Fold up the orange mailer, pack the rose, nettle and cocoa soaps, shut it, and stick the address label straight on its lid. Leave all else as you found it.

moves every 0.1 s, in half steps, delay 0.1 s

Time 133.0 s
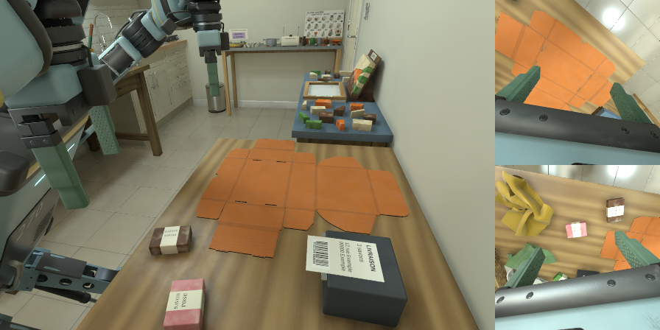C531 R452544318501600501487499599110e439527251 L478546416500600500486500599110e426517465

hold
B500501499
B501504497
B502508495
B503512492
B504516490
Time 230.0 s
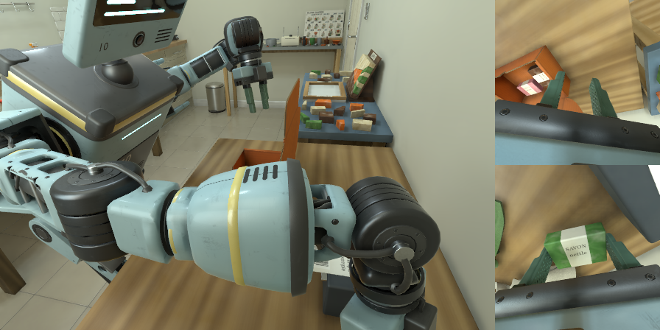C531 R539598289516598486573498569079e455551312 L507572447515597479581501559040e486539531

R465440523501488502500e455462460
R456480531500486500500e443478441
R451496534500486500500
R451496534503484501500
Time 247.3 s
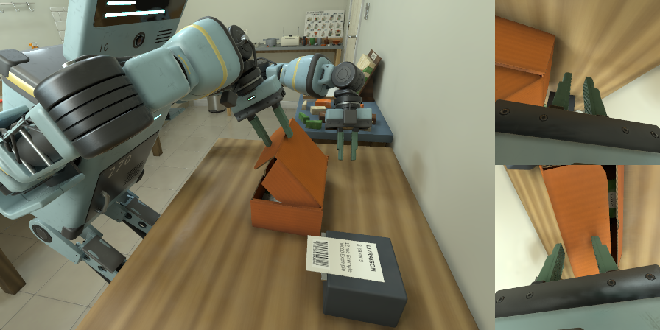C531 R516568387546588488416548525044e455527326 L562594401491584446598498480020e506555477

L451518391501510502500e483504411
L451514405501508502500e481504429
L453510435e490500470
L463504464
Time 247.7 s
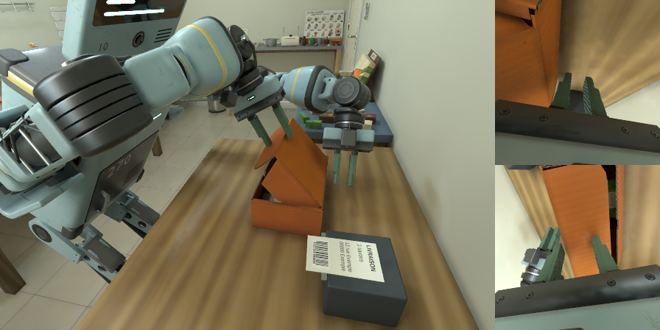C531 R516568387547588488416548525044e455526326 L552598378485584448596500472020e503556458

L481500489
hold
hold
R502510496498502494500
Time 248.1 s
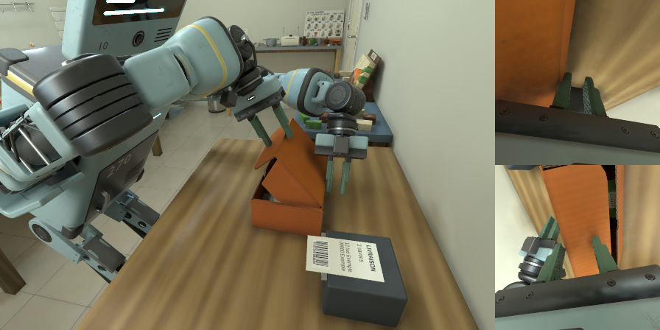C531 R516568387546588488416548525044e455526326 L547599374485584448596500472020e503556459

R501518494497502488500
R501526494495502484500
R500528496495502482500
R498528497494502480500
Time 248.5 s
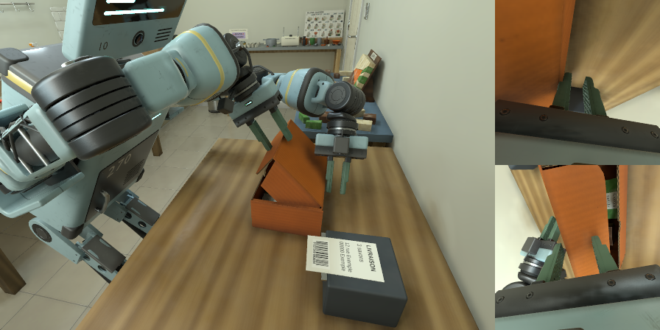C531 R516571387552584485420554525044e455527325 L547599374485584448596500472020e503556459

R496528498493500478500
R494528499492500477500
R492528498493500478500
R493528500493500478500
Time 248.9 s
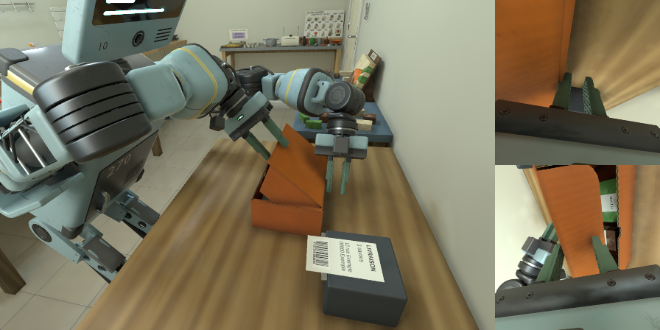C531 R514576387565574482430568522044e455528324 L547599374485584448596500472020e503556459

R494528499493502478500
R494526499494502480500e509506513
R494524499494500483500e507502515
R494520499495500484500
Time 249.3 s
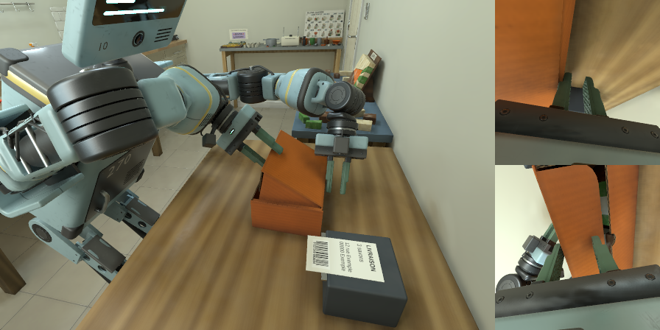C531 R512581388576561478442579519044e457529326 L547599374485584448596500472020e503556459

R496516498498500494500
R494512499507502526500
R490506499518502557500
R489502502523500569500
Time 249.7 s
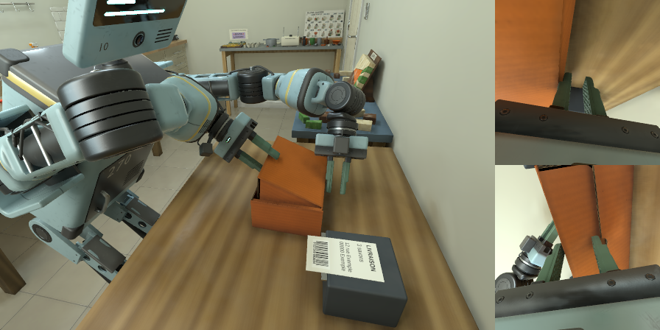C531 R511584388575562478441578519044e457530327 L547599374485584448596500472019e503556459

R489506505522500564500
R491516504516500544500
R491526504509500525500e506516498 L500500500
R492534503503500512500e506512501
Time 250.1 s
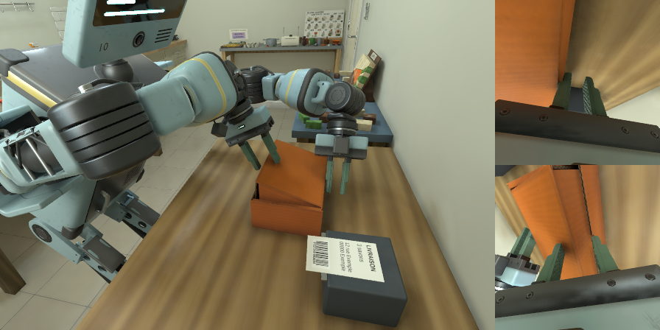C531 R509585389541590489414543528044e457534323 L547599374485584448596500472020e503556459

R494536502
R497534499
R497542499
R497542499
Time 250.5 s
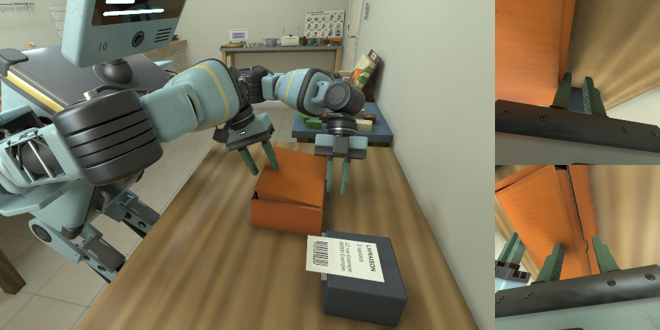C531 R508589389539592490413540528045e458535323 L547599374485584448596499472019e503556459

hold
hold
R499522498
R500504500502500511500 L503500498
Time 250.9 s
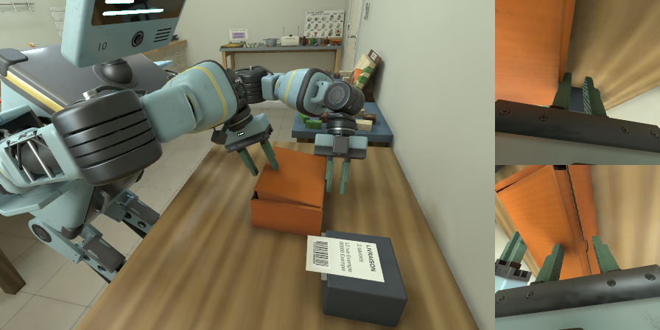C531 R508589389541590489414543528046e458535323 L547599374485584448596499472019e503556459

R502492499498500497500 L514500496
R504480500492500477500 L525500491
R502472499485500455500 L524500489
R499474498480500439500e493462519 L519500493
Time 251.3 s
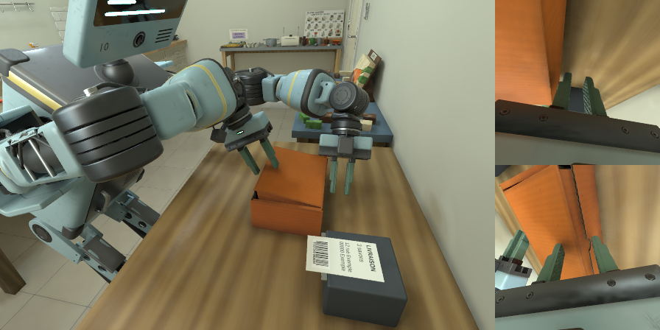C531 R508587389547587486417549527044e457533324 L550599373485584448596500472020e502556454

R499484498480500439500
R501494502484498449500
R503498501492498469500
L502502499
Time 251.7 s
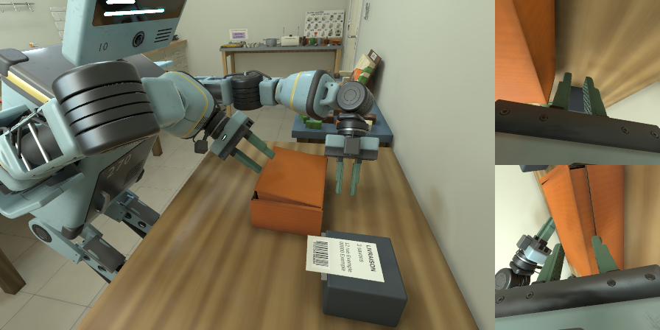C531 R508584389579557477446582518044e457528329 L553599372485584448596500471020e499557446

hold
L499500498500502500500
L500500500
hold
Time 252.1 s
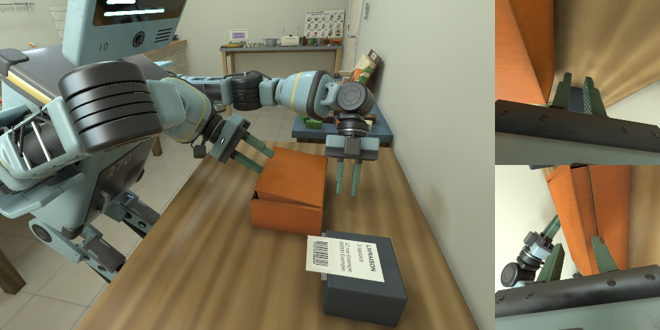C531 R508584388581553476450585517044e458528329 L553599372485584448596500471020e498557445

hold
hold
R498502501
hold
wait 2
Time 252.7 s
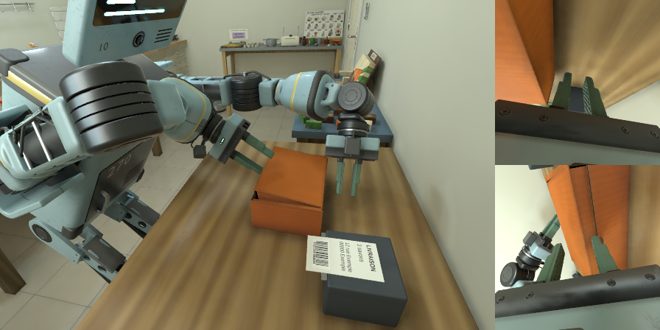C531 R508584389581553476449584517044e458528329 L553599372484584448596500471020e498557444

L500500500500500500540
L500500500500500500540
L500500500500500500535
hold
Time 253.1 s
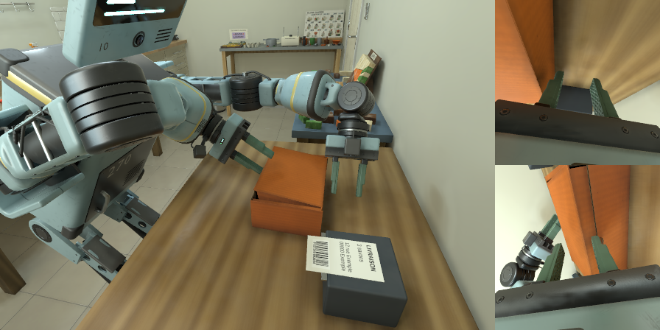C531 R508584389581553476449584517044e458528329 L553599372484584448596500471050e498557444

hold
hold
R506502498
R516504495499502498500
R517498494
